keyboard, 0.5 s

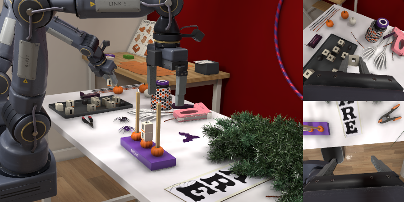R 41 268 997, 0 100 0, 54 0 -84, 110. L -163 421 1787, 36 76 54, 83 0 -56, 29. Base. Camera 571, 1 27 96, 100 -3 0

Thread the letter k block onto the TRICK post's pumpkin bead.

L> d30 r36 s108 e8 x6
